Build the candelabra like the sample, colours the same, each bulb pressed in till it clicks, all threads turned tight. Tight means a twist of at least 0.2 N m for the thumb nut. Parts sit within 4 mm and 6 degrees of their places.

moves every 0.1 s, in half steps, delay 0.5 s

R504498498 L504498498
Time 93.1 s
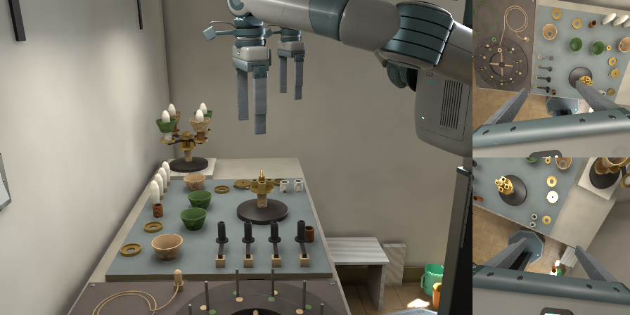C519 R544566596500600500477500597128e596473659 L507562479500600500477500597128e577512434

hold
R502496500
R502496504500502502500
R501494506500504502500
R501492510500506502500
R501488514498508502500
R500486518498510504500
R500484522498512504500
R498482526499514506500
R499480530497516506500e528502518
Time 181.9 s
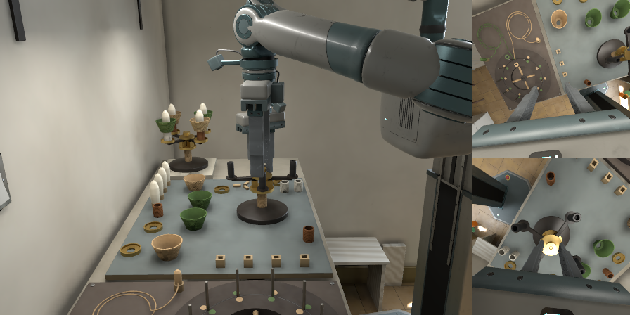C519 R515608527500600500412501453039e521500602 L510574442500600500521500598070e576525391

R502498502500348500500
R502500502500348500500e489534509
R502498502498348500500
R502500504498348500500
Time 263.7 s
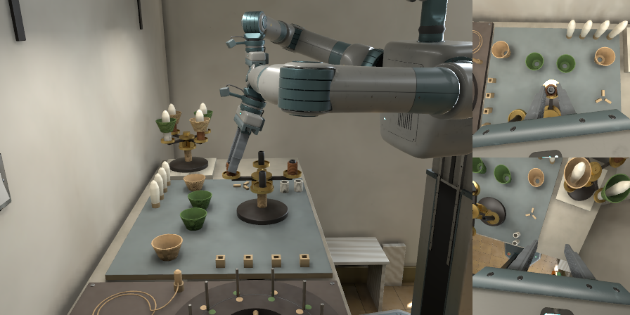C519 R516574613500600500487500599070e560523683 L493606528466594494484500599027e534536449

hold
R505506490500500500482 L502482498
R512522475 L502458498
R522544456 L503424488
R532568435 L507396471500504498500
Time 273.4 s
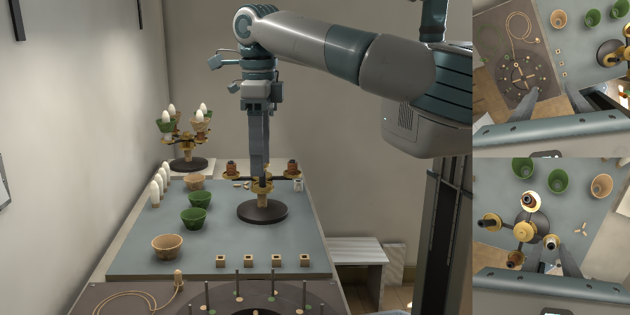C519 R517600549499600500487500599041e520523633 L510574442500600500521500598070e575527392

R538514523504546520500
R538518523506546520500
R536520525506546520500
R538522525508546519500
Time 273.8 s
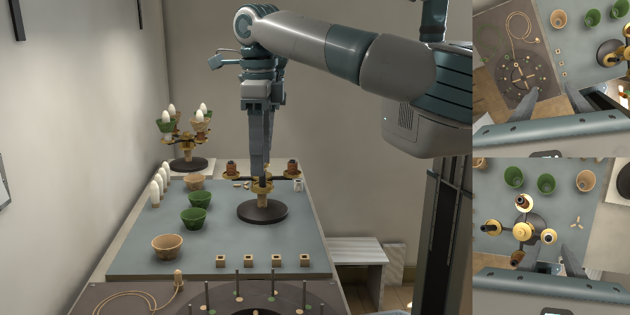C519 R521597552490599501506500600052e522518635 L510574442500600500521500598070e575527392

R539522527510546519500
R539524527510546519500
R541526526512546519500e481498417
R541528528512546519500e482502413
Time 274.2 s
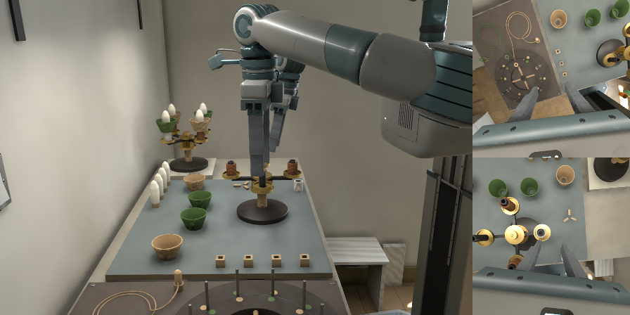C519 R527599555480598507530500595052e522514632 L510574442500600500521500598070e575527392

R541530528514546517500
R543532528516546517500
R543536528515546515500
R545544528517546515500
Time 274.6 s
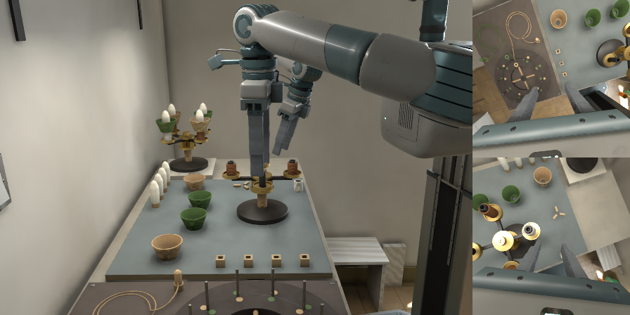C519 R532603559472595517553500585052e519513622 L510574442500600500521500598070e575527392

R545552528517546513500
R543566528517542511500
R538576525515538509500
R528574518510528505500e488572455
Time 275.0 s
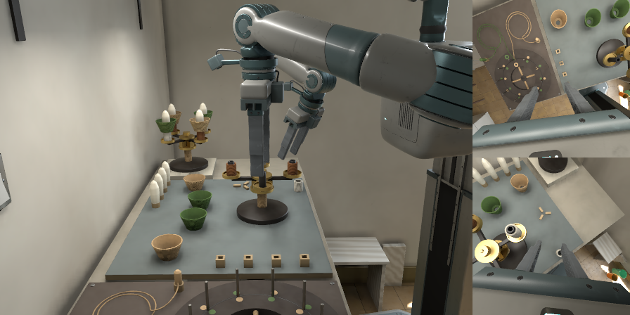C519 R539609564470589534574500567052e515515604 L510574442500600500521500598070e575527392

R519560512
R511538507502508502500
hold
hold
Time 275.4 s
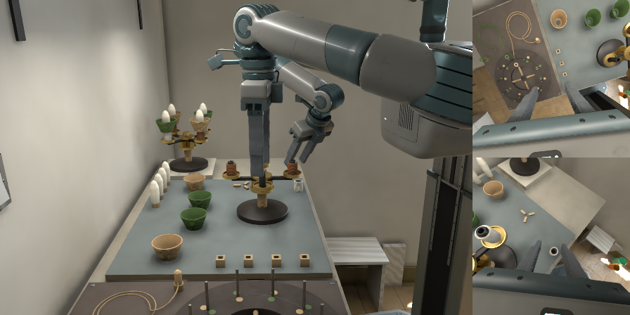C519 R545617567473584547587500550052e513521594 L510574442500600500521500598070e575527392

hold
hold
R500514502
R500528504
